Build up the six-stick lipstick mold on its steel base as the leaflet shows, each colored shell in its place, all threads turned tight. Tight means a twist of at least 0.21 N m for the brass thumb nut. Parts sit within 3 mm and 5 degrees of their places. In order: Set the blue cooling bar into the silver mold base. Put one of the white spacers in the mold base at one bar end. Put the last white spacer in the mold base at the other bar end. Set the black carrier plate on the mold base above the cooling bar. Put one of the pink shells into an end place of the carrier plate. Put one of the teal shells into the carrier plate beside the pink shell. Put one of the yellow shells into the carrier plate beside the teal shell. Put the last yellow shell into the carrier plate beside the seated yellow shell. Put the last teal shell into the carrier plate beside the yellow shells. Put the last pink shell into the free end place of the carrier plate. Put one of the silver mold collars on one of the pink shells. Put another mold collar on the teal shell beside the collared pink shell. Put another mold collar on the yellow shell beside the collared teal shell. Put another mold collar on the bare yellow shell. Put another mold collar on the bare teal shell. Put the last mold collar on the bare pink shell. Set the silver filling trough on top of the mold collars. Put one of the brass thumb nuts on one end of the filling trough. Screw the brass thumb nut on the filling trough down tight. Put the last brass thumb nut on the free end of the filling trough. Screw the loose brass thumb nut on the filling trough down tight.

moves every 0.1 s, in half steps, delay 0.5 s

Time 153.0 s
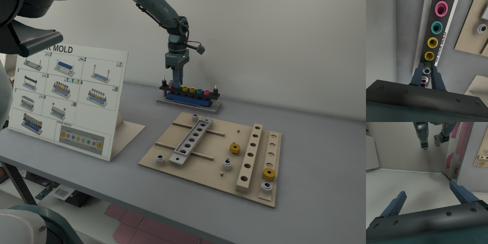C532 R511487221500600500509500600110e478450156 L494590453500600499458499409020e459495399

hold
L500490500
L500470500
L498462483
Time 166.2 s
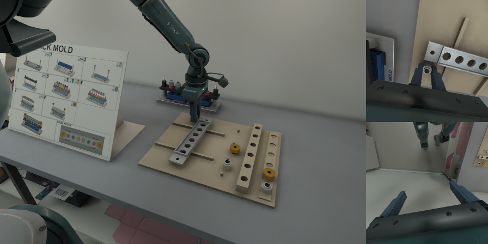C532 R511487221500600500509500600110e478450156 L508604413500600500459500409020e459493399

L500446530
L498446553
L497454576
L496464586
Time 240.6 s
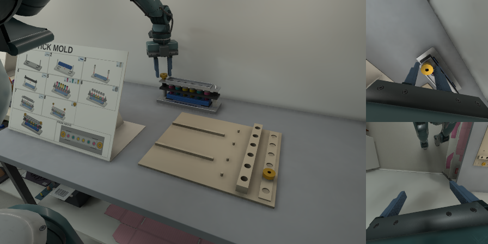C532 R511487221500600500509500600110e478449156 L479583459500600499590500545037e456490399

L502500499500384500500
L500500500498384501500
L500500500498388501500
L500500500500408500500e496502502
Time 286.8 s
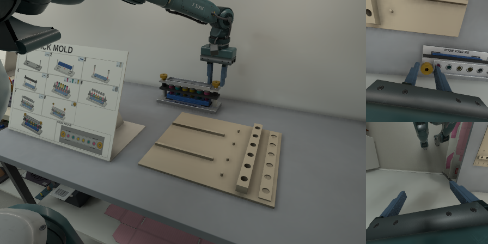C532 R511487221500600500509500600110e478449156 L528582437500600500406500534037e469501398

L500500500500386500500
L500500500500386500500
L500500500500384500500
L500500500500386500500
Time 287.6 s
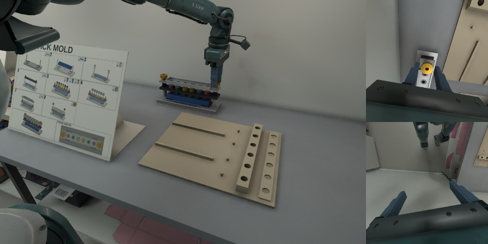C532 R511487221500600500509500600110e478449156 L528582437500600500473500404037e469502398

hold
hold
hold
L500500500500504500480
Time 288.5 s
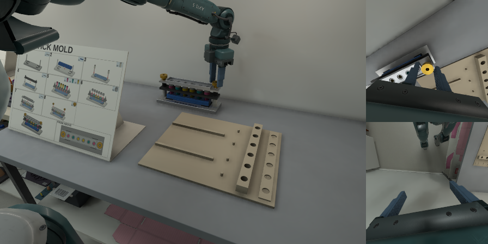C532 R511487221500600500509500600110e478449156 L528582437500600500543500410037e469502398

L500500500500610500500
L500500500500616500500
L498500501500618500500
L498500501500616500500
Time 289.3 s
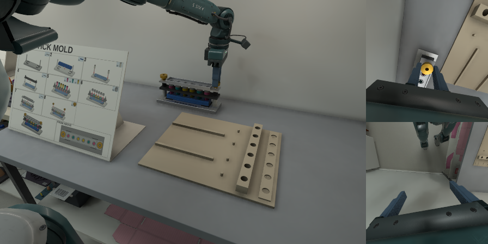C532 R511487221500600500509500600110e478449156 L528583437500600500457500410029e469502398

L498500501500616500500
L498500501500612500500
L500500500500592500500
L500500500500570500500
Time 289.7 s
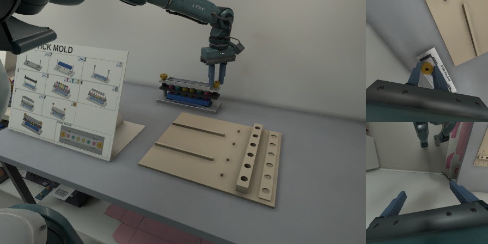C532 R511487221500600500509500600110e478449156 L528583437500600499402500480029e469502398

L498500501500538500500
hold
L498500501500502500500
hold
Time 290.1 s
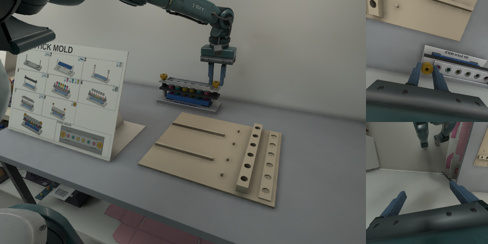C532 R512487221500600500509500600110e478449156 L528583437500600499413501549029e469502398

hold
L498500501500496500510
L498500501500490500509
L500500500500478500500
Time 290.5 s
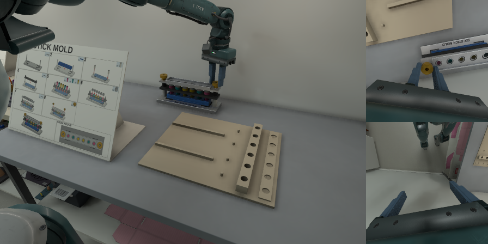C532 R512487221500600500509500600110e478449156 L528583437500600499433501574029e469502398

L502500499500462500500
L502500499500432500500
L502500499500404500500
L499500498500388500500
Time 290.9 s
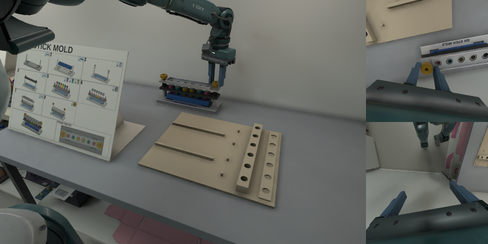C532 R511487221500600500509500600110e478449156 L528583437500600499431501573037e469502398

L499500498500384500500
L500500500500384500500
L501500502500384500500
L500500500500384500500
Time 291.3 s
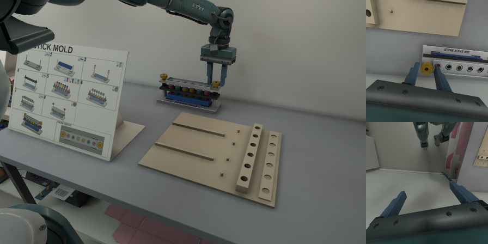C532 R511487221500600500509500600110e478449156 L528583437500600499406500535038e469502398

L500500500500384500500
L500500500502384499500
L500500500502386499500
L500500500500386500500
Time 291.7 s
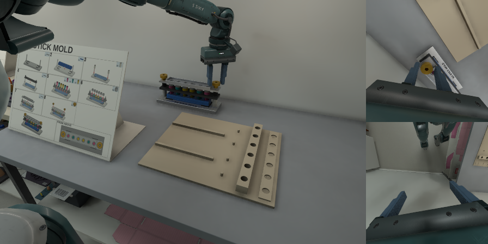C532 R511487221500600500509500600110e478449156 L528583437500600499410500455038e469502398

L500500500499388498500
L500500500499408498500
L498500501500430500500
L500500500500462500500
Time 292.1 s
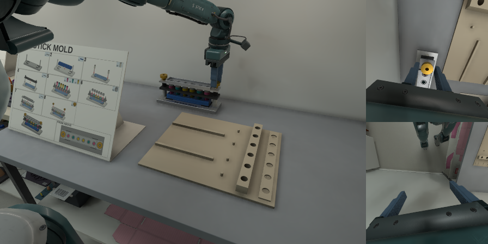C532 R511487221500600500509500600110e478449156 L528583437500600500472500404038e469502398

L502500499
L500500500500498500500
hold
hold
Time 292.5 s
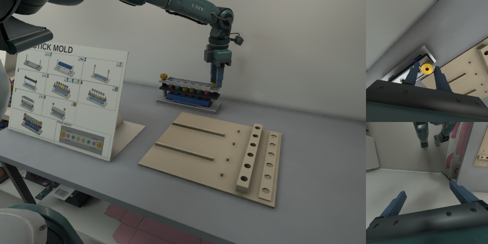C532 R511487221500600500509500600110e478449156 L528583437501600500532499405038e469502398

L500500500500504500479
L500500500500510500500
L500500500500522500500
L500500500500538500500
L500500500500568500500
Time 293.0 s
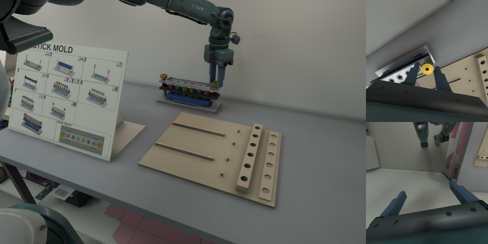C532 R511487221500600500509500600110e478449156 L528583437500600500543500410038e469502398

L500500500500596500500
L500500500500610500500
L500500500500614500500
L500500500500618500500
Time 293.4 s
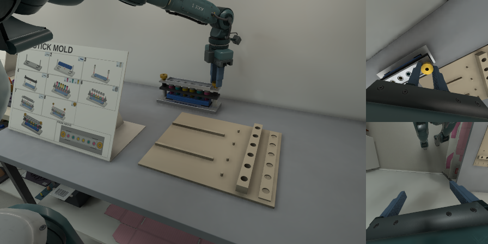C532 R511487221500600500509500600110e478449156 L528583437500600500532499405028e469502398

L500500500502616499500
L500500500502614499500
L500500500500616500500
L500500500500616500500
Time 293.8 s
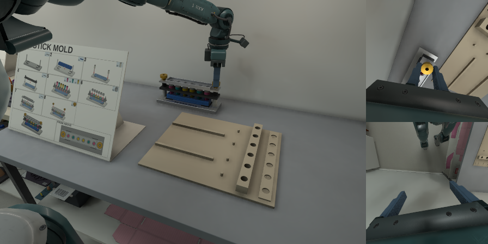C532 R511487221500600500509500600110e478449156 L528583437501600499466500406028e469502398

L500500500502616499500
L499500498502616499500
L499500498500610500500
L499500498500592500500
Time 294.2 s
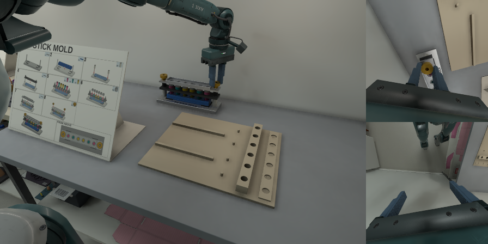C532 R512487221500600500509500600110e478449156 L528583437501600499413500451028e469503398

L497500499500570500500
L497500499501538502500
hold
hold
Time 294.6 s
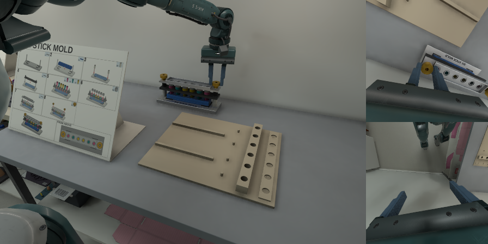C532 R512487221500600500509500600110e478449156 L528583437501600499405501532028e469503398

L497500499500496500510
L497500499500490500500
L498500501501478502500
L500498500500462500500
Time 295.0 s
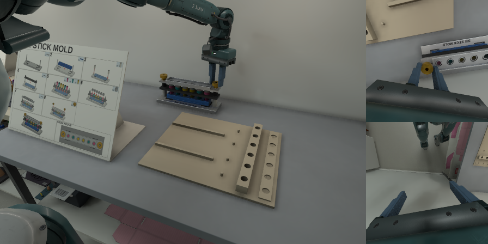C532 R512487221500600500509500600110e478449156 L528583437501600499433501575028e469503398

L502500499500432500500
L500500500500402500500
L500500500500388500500
L501500502500386500500
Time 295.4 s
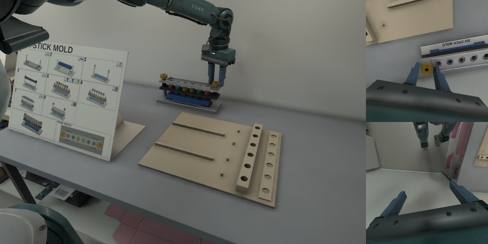C532 R511487221500600500509500600110e478449156 L528583437501600499431501573038e468503398

L500500500499386498500
L500500500499386498500
L500500500500386500500
L500500500500386500500
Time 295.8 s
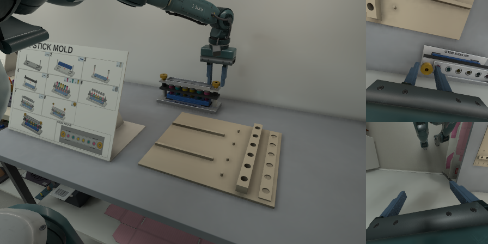C532 R511487221500600500509500600110e478449156 L528583437500600500406500535038e468503398

L500500500500386500500
L500500500500386500500
L500500500500386500500
L500500500499390498500
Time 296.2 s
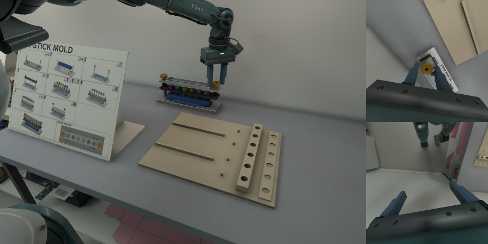C532 R511487221500600500509500600110e478449156 L528583437501600500416500446038e468503398

L500500500499408498500
L500500500500432500500
L500500500500462500500
hold
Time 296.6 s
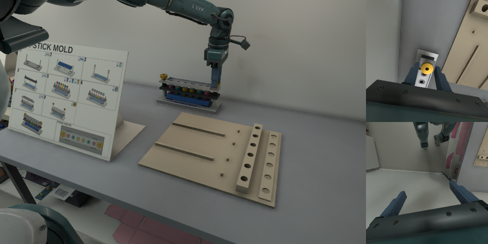C532 R511487221500600500509500600110e478449156 L528583437500600500472500404038e469503398

hold
hold
L500500500501504502479
L500500500501510502500
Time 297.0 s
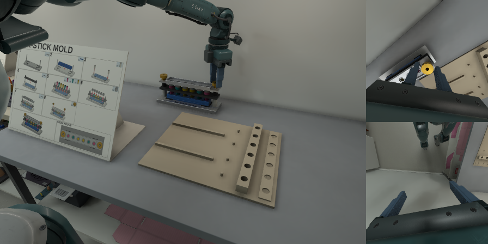C532 R511487221500600500509500600110e478449156 L528583437500600500536499407038e468503398

L500500500500522500500
L501500502500536500500
L500500500500568500500
L500500500500596500500
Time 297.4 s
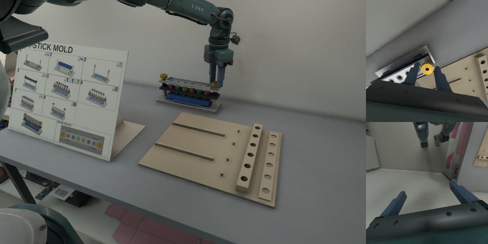C532 R511487221500600500509500600110e478449156 L528583437501600500542499409038e468503398

L500500500500612500500
L500500500500614500500
L500500500500616500500
L500500500500614500500
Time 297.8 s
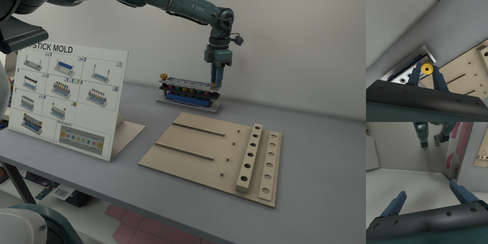C532 R511487221500600500509500600110e478449156 L528583437500600500523500403028e469503398

L500500500500616500500
L500500500500614500500
L500500500500616500500
L499500498500614500500
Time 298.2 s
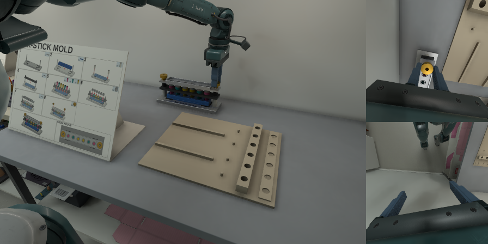C532 R511487221500600500509500600110e478449156 L528583437500600500447500415028e468503398

L499500498501614502500
L499500498501610502500
L499500498500592500500
L497500499500568500500
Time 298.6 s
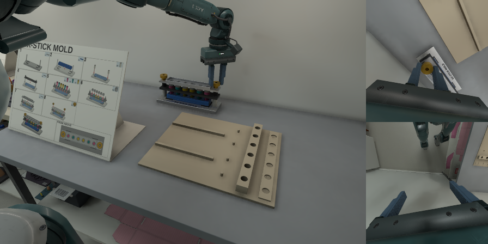C532 R512487221500600500509500600110e478449156 L528583437501600499400501491028e469503398

L497500499500540500500
hold
hold
hold
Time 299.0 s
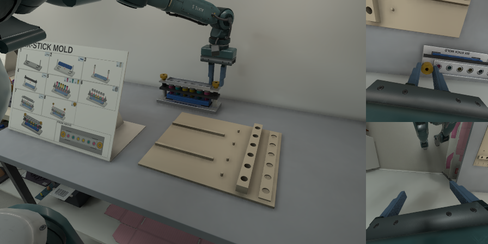C532 R512487221500600500509500600110e478449156 L528583437500600499417501556028e469503398

L500500500500500500500
hold
hold
hold
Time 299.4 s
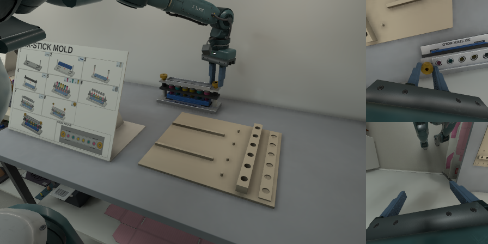C532 R512487221500600500509500600110e478449156 L528583437501600499433501574028e469503398

L500500500
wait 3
L500500500500496500510
L497500499500490500509
L497500499500478500500
L500500500500462500500
L500500500500432500500
L500498500500404500500
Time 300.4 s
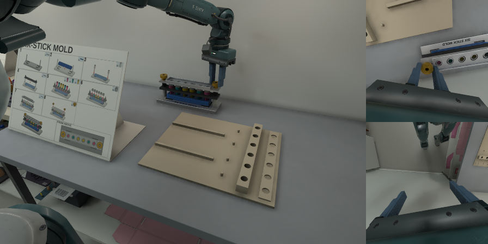C532 R511487221500600500509500600110e478449156 L528583437501600499433501574030e469504398

L500498500500388500500
L500500500500384500500
L500500500500384500500
L500500500500384500500
